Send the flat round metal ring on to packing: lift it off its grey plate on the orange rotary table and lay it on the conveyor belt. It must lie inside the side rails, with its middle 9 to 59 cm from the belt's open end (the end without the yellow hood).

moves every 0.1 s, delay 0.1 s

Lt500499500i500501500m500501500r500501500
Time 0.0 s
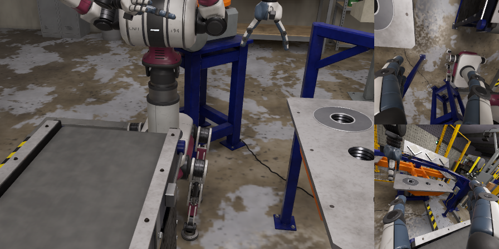C527 R480562567583508445453456423126t500425645i523574647m500574647r477574647e360541629 L572592582500600500401500512126t500576645i523426647m500426647r477426647e513512630

R496498498500501500500 L504502497499501499500t500491500i500509500m500509500r500509500
R489495494500503500500 L510504492498503498500t500488500i500512500m500512500r500512500
R482492489500505500500 L517507486496506497500t500489500i500511500m500511500r500511500
R476489486500506500500 L523509482494508495500t500491500i500511500m500511500r500511500e515501490
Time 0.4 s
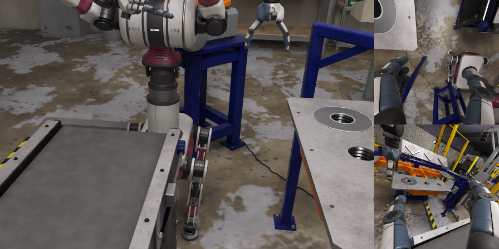C527 R476560564581508442451456425126t500425645i523574647m500574647r477574647e358540631 L576594579503600497401503517109t500565645i523438647m500438647r477438647e516512629

R470487484500508500500 L528511478493510493500t500493500i500511500m500511500r500511500e512505483
R464485483500510500500 L533512474492511492500t500494500i500511500m500511500r500511500e515506480
R459483482500511500500 L537514471492512491500t500494500i500511500m500511500r500511500e517508477
R457481483500511500500 L540514470491513490500t500493499i500511500m500511500r500511500e517510475
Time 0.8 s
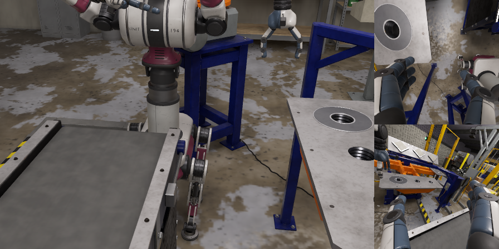C527 R463555558574507434442457431126t500425645i523574647m500574647r477574647e355538639 L587598569510599488405513529092t500558646i523449647m500449647r477449647e521513623

R457482485500511500500 L540514469491513489500t500492499i500511500m500511500r500511500e520510478
R459484488500510500500 L540513468492513488500t500491500i500504500m500504500r500504500
R464485490500509501500 L541513469493512488500t500490500i500504500m500504500r500504500
R468486492500509501500e499493522 L541513469493512488500t500490500
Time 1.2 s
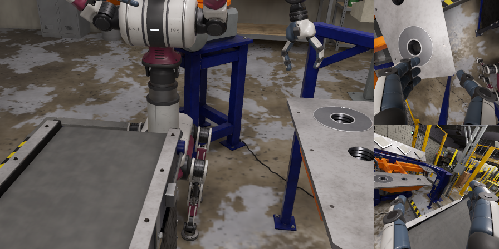C527 R445548552564507424433457440126t500425645i523574647m500574647r477574647e352535651 L604604556521594474415530543073t500550645i523459647m500459647r477459647e530517614

R472488494501508500500e495501514 L541514469494512488500t500499500i500503500m500503500r500503500
R476491495501506500500e491508508 L540514468495512489500t500491499i500508499m500508499r500508499
R481493496500505500500e492508505 L539515468497512490500t500496500i500501500m500501500r500501500
R486495497500504500500e493507504 L538516469498512490500t500491499i500503499m500503499r500503499
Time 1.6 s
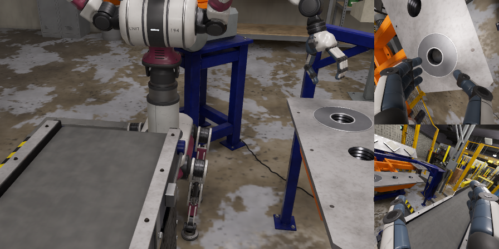C527 R434543550556508418428457446126t500425645i523574647m500574647r477574647e349536657 L621610543529589464429545555061t500543645i523464646m500464646r477464646e546522608

R492496499e496505502 L535516472498510491500t500499500i500497500m500497500r500497500
L529516476498509492500i500497500m500497500r500497500
L521515480499507494500t500502500
R500500499 L515514485499506495500
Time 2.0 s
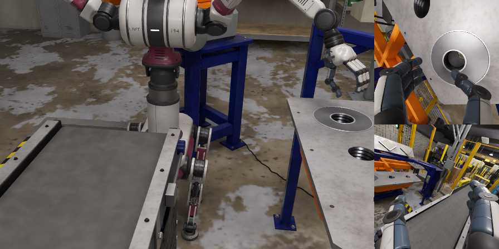C527 R431542549554508416426457448126t500425645i523574647m500574647r477574647e348538658 L634616531533585458443553563059t500539645i523462646m500462646r477462646e560531603

L509510491499504496500
hold
L500501499
hold
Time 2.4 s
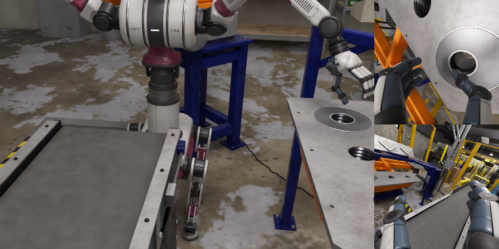C527 R431542549554508416426457448126t500425645i523574647m500574647r477574647e348538658 L637620528535583456449556565061t500540645i523461646m500461646r477461646e565535601

hold
L503505497502500502500
L505509493504500503500
R500500500 L508514491507500505500
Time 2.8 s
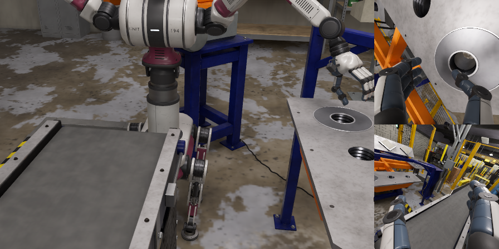C527 R431542549554508416426457448126t500425645i523574647m500574647r477574647e348538658 L638621527533584458448554566061t500540645i523461646m500461646r477461646e565536600

L508516490509500507500
L508518490510500509500
L507520491511500509500
L506521493510500508500
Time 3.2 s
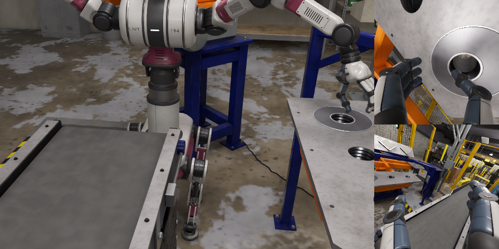C527 R431542549554508416426457448126t500425645i523574647m500574647r477574647e348538658 L641628523524592470443539572061t500540645i523461646m500461646r477461646e569549593

L505521495508500507500
L503519497505500505500
L502517499
L500515500501500501500
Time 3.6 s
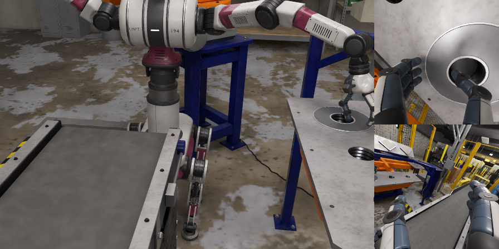C527 R431542549554508416426457448126t500425645i523574647m500574647r477574647e348538659 L642637522516597480440525576061t500540645i523461646m500461646r477461646e577566589

L499512500
L500509499
L501507500
L500506500
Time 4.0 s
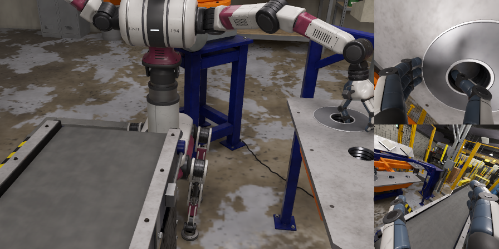C527 R431541549554508416426457448126t500425645i523574647m500574647r477574647e348538658 L642641522516597481440525576061t500540645i523461646m500461646r477461646e578569589

hold
hold
hold
L500502501t500496500i500504500m500504500r500504500
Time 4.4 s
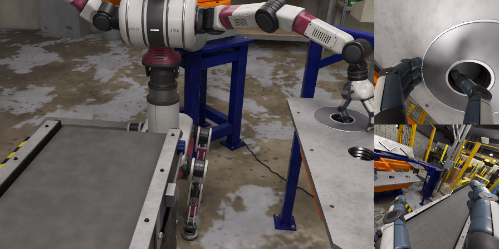C527 R430542549554508416426457448126t500425645i523574647m500574647r477574647e348538658 L642641522516597480440526575061t500540645i523461646m500461646r477461646e578569588

L499499503t500495500i500505500m500505500r500505500
L497498504t500495500
L496499504t500495500i500505500m500500501r500505500
L497500503t500495500i500499500m500499500r500505500
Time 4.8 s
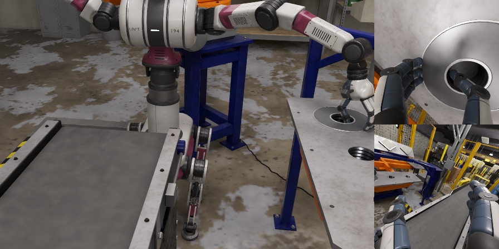C527 R431542549554508416426457448126t500425645i523574647m500574647r477574647e348538658 L641640523516597480440525576055t500536645i523465646m500463647r477465646e577566589

L499501503t500495500r500505500
L499501502500500500500t500495500r500500501
L499500502t500495500
Lt500495500
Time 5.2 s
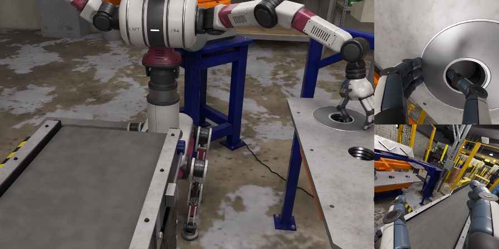C527 R431542549554508416426457448126t500425645i523574647m500574647r477574647e348538658 L641640524516597480440525576051t500531645i523463646m500462646r477465647e576565589

L499501501t500495500r500501500
L499501501t500495500
L499501501t500495500
Lt500495500r500501499
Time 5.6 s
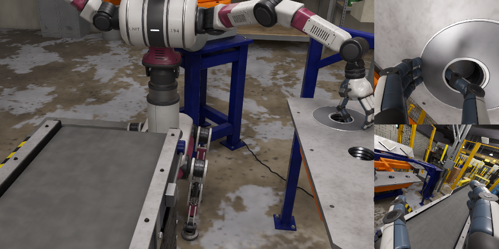C527 R431542549554508416426457448126t500425645i523574647m500574647r477574647e348538658 L641640524516597480440525576047t500526645i523463646m500462646r477464647e576564589

Lt500496499i500502500m500502500r500503499
Lt500487495i500508499m500508499r500509498
Lt500478491i500513499m500514499r500514498
Lt500476489i500515497m500515498r500516497
L499500501t500479491i500516497m500515498r500517497
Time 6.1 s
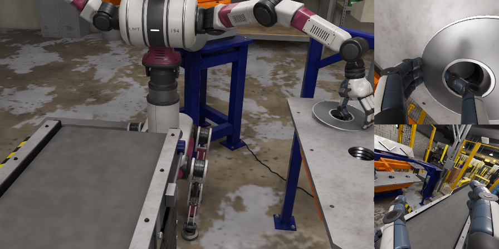C527 R431542549554508416426457448126t500425645i523574647m500574647r477574647e348538658 L641640524516597480440526576034t500518643i523466646m500465646r477467646e576564589

L499501501t500481492i500514497m500513498r500514497
L499501501t500486496i500512498m500510499r500512498
L499500502t500488495i500507499r500507499
L498499502t500486494i500507499m500507499r500508499
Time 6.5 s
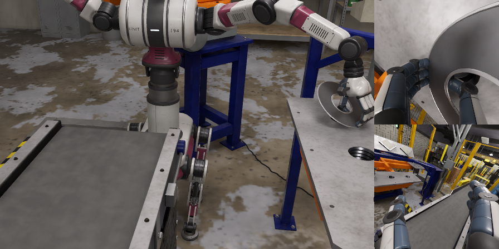C527 R431542549554508416426457448126t500425645i523574647m500574647r477574647e348538658 L640639525516597480440526576011t500507640i523479644m500478644r477480644e575562589

L498498502t500486494i500507499m500506499r500508499
L498497502i500507499m500506499r500508499
L498497503i500509498m500507499r500509498
L498496503t500489496i500510498m500507499r500510498
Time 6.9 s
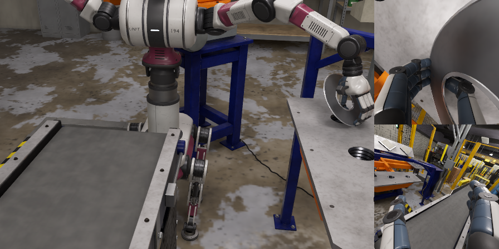C527 R431542549554508416426457448126t500425645i523574647m500574647r477574647e348538658 L639638526516597480440525576002t500502639i523481645m500482644r477482645e574559590

L499495502t500488495
L499495502t500487493m500506498r500509497
L498495502499500499500t500485492i500508498m500507499r500510497
L498492501498500498500
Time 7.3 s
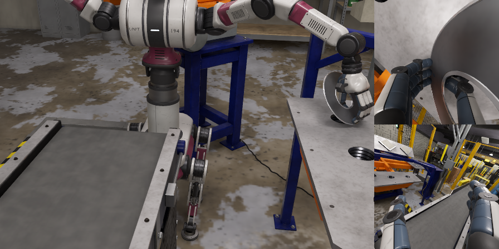C527 R431542549554508416426457448126t500425645i523574647m500574647r477574647e348538658 L638637527516597480440526576001t500502641i523483645m500483644r477484645e573558590

L498489502496500497500t500485491i500509497
L498486502494500496500t500484491m500507498r500510497e489479506
L497484503492500494500t500483490i500510497e486474508
L497483503492500493500e487475508
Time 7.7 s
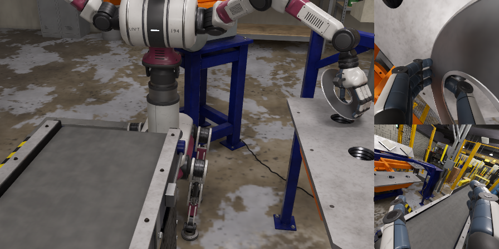C527 R431542549554508416426457448126t500425645i523574647m500574647r477574647e348538658 L638632527521594473441534574001t500502641i523483645m500484645r477485645e570551592

L498483503493500493500
L498488502495500495500m500508497r500511496
L499495501
hold
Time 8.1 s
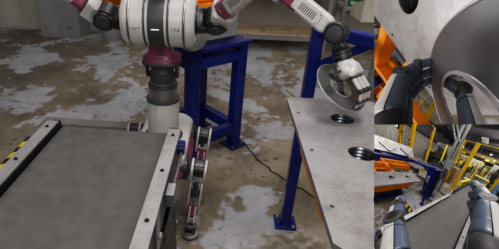C527 R431542549554508416426457448126t500425645i523574647m500574647r477574647e347538658 L637626528529589464445546570001t500502641i523484645m500484645r477484645e566542596

L500500500500500500500
hold
hold
hold
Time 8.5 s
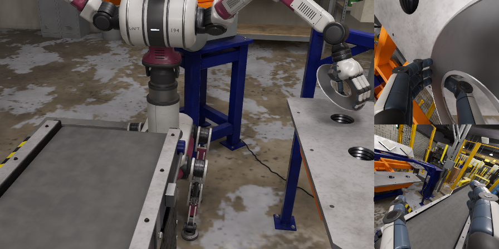C527 R431542549554508416426457448126t500425645i523574647m500574647r477574647e347538658 L637626528529589464445546569000t500502641i523484645m500484645r477485645e565541596

Le494503495
Le487507489
Le483510486
Le482513484
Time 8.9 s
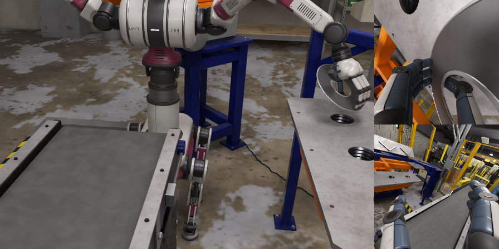C527 R431542549554508416426457448126t500425645i523574647m500574647r477574647e348538658 L637626528529589464445546570000t500502641i523484645m500484645r477485645e561543592

Le482515484
L500499501t500482489i500509497m500507498e484516484
L494496500500501500500e483508490
L487490498499502499500e482497497
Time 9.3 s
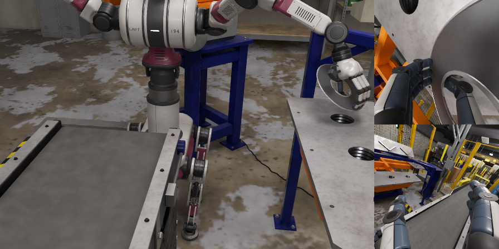C527 R431542549554508416426457448126t500425645i523574647m500574647r477574647e348538658 L637626528529589464445546570000t500502641i523484645m500484645r477485645e556548587

L477488498498502499500
L468488496497503498500
L458488495496505497500
L451489495495506496500e462476512
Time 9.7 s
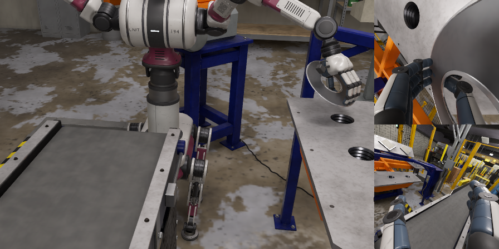C527 R431542549554508416426457448126t500425645i523574647m500574647r477574647e348538658 L626621527530586459449550570000t500502642i523484645m500484645r477484645e547544588

L446492494494507496500e464476515
L444495494494508496500e470475519
L444497494494508497500e477476522
L444497494494509497500e483477523
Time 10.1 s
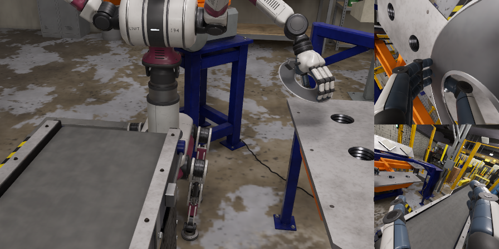C527 R431542549554508416426457448126t500425645i523574647m500574647r477574647e347538658 L604618524530580448460560570000t500502642i523484645m500484645r477484645e532533595

L444499494495510498500e487481521
L444500493497510499500e485486517
L445502493498511500500e480493511
L445502493499511500500
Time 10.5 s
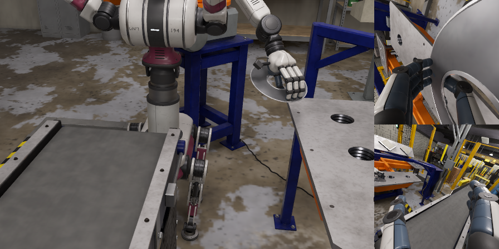C527 R431542549554508416426457448126t500425645i523574647m500574647r477574647e347538658 L580618521525575439472566570000t500502642i523484645m500484645r477484645e526525603

L444503494500511500500
L444504494501512501500
L445504493501512501500t500481488
L446505493500512501500e488499506
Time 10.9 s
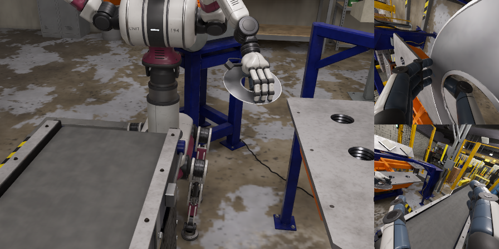C527 R431542549554508416426457448126t500425645i523574647m500574647r477574647e347538658 L557619519515575436484566573000t500502642i523484645m500484645r477484645e515525606

L445506493500512501500e491499505
L445507493500512501500e497498504
L445508493500512500500e500499502
L446508493500512500500e501500500
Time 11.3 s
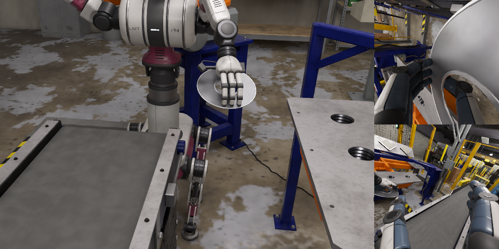C527 R431542549554508416426457448126t500425645i523574647m500574647r477574647e347538658 L533622516504575434496566575000t500502642i523484645m500484645r477484645e509525609

L446508493501512501500e498502498
L446509494501512501500e499504495
L446510493500512500500e496507493
L446512493500512500500e492510492
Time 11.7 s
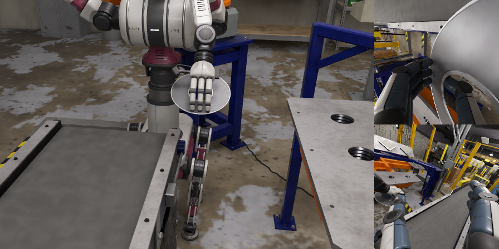C527 R431542549554508416426457448126t500425645i523574647m500574647r477574647e347538658 L507626512491575435511566575000t500502642i523484645m500484645r477484645e507527607

L446512493500512501500e493512490
L446513494500511501500e499512487
L448514493500511501500e500514485
L448515493500510500500e499517484
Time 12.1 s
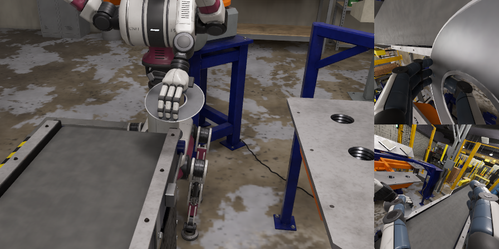C527 R431542549554508416426457448126t500425645i523574647m500574647r477574647e347538658 L487631510482575437521566572000t500502642i523484645m500484645r477484645e505531604

L447517493500510500500e502520481
L447517493500510501500e506523478
L449518493500509501500e509527475
L450520493500509500500e510533473
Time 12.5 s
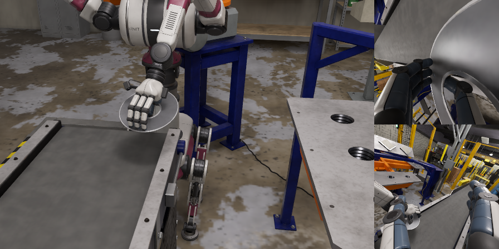C527 R431542549554508416426457448126t500425645i523574647m500574647r477574647e347538658 L465639507473575440531566569000t500502642i523484645m500484645r477484645e506539596

L452523493500508500500e504538475
L454525493500507501500t500481487i500508498m500507498
L458526494500506501500
L463525495500506500500
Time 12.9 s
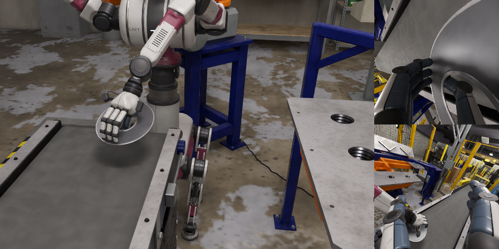C527 R431542549554508416426457448126t500425645i523574647m500574647r477574647e348538658 L442650504466576444539565565000t500502641i523483646m500484645r477484645e507559583

L470525497500504500500
L476525497499503501500
L483523497
L489521499
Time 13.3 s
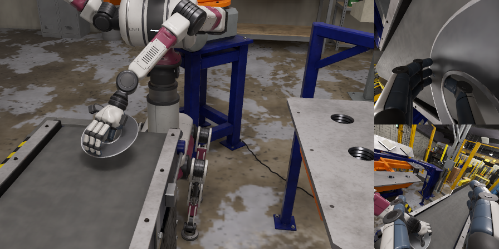C527 R431542549554508416426457448126t500425645i523574647m500574647r477574647e348538658 L432659503464575445541566563000t500502641i523483646m500484645r477484645e504571581

L495516499500500500500
L497512500
L499507500
hold
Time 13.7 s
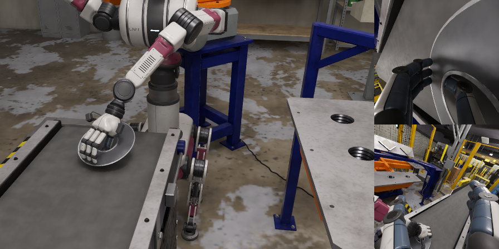C527 R431542549554508416426457448126t500425645i523574647m500574647r477574647e348538658 L430666503463575445541566563000t500502641i523483646m500484645r477484645e501579580

hold
L500497500t500483489i500508498m500506499r500509497
L500496500t500492496i500503499m500502499r500504499
L500495500t500501500i500499500m500499500r500499500
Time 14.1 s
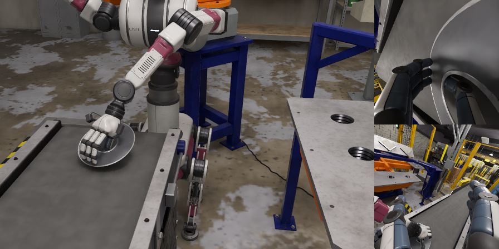C527 R431542549554508416426457448126t500425645i523574647m500574647r477574647e348538658 L430665503463575445541566563001t500502642i523483646m500484646r477484645e501578580

L500496501
L500497501t500501500i500498500m500499500r500499500
L500497500t500499499i500500499
L500497500t500502499i500496500m500496500r500497500
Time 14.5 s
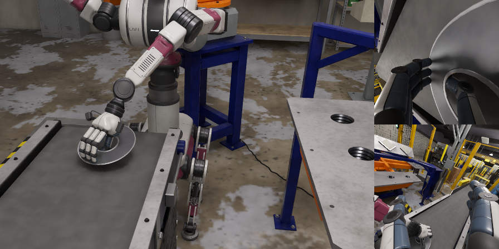C527 R431542549554508416426457448126t500425645i523574647m500574647r477574647e348538658 L430663503463575445541566563006t500506643i523481646m500482646r477482646e501577580

L501497500t500507499i500495500m500495500r500495500
L501498501t500522501i500485501m500484501r500485501
L500498501t500518501i500492501m500492501r500491501
L500498501t500526500i500489500m500489500r500485500
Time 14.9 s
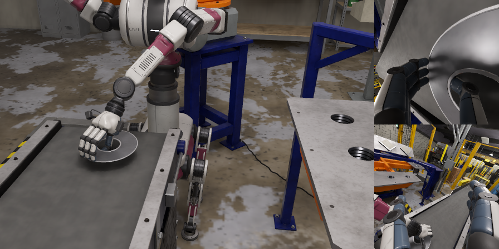C527 R431542549554508416426457448126t500425645i523574647m500574647r477574647e348538658 L430663503463575445541566563027t500518644i523473646m500472646r477474646e501577580

L500497501501500499500t500520499i500496500m500494500r500494500
L501497502502500498500t500522498i500493500m500491500r500493500
L502498502503500498500t500519498i500494500m500493500r500495500
L502499502503500498500t500515499i500496500m500497500r500498500
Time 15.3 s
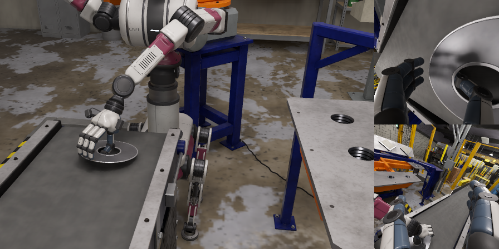C527 R431542549554508416426457448126t500425645i523574647m500574647r477574647e348538658 L430661503465577446542564564059t500540643i523465646m500464646r477464646e502576580

L502500503504500498500t500514499i500497500m500498500r500497500
L502501504504500498500t500512500i500498500
L502501503504500498500t500512500i500496500m500497500r500496500
L502501503504500497500t500509501m500497500
